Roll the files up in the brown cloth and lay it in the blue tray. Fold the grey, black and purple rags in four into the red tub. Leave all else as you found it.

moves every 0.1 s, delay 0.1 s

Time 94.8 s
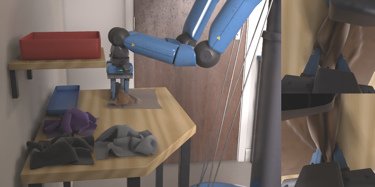C516 R473598608501600491401500487025e546552642 L476595580497600508599502513042e555550558

L497493500
L497496500
L498499499
L498501499
L499504500
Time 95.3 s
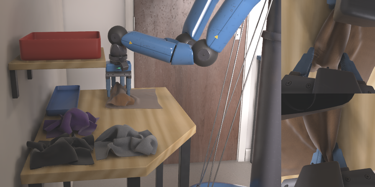C516 R473598608501600491401500487024e546552642 L475593580498600509599500513066e553548559

L499507500
L500509500
L500510500
L500508500
L500505500
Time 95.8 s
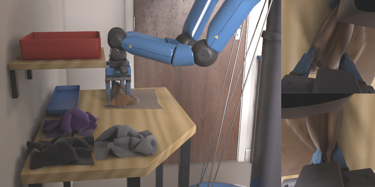C516 R473598608501600491401500487024e546551642 L475598580499600509599500513066e553548558

L500503500
L500502500
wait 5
L499501500
hold
hold
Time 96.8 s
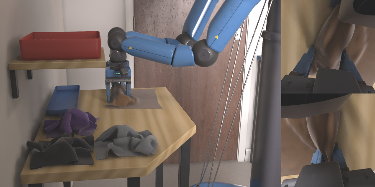C516 R473598608501600491401500487024e546551642 L475599580498600509599500513066e553549558

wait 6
L500501500500500500497
L501501501
L502501501
L503501500
hold
L502500500500500500497
